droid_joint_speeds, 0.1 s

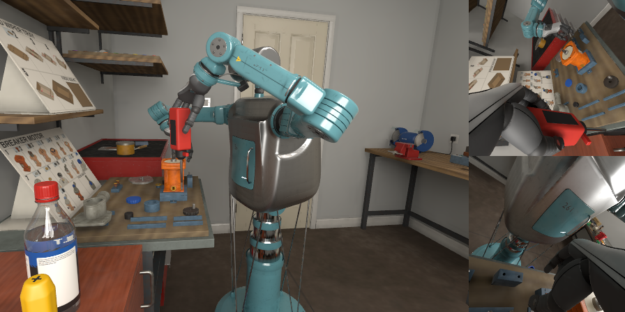R joints 92 54 -81 117 124 -84 -73, 339 -172 150, 1 1 -100, -70 71 0, 28, tips 15 18 124, 15 78 125, 6 44 74. L joints 108 70 -67 111 110 -77 -37, 459 270 324, 35 8 -93, -23 97 0, 36, tips 16 -21 124, 22 -72 125, 4 -72 125. Torso joints 297. Base. Camera 644 979 392, -43 -88 -19, -90 43 3

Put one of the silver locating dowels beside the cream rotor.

[-0.31, 0.68, -0.02, 0.33, -0.14, -0.01, -0.44, 0.83, 0.000, 0.023, 0.000, 0.000, -0.043, 0.000, 0.000, 0.000, 0.000, 0.00, 0.00, 0.00, -0.01, 0.00, 0.00, -0.01, 0.78, 0.000, 0.000, 0.000, 0.000, 0.000, 0.000, 0.000, 0.000, 0.000, 0.000, 0.000, 0.000, 0.00]
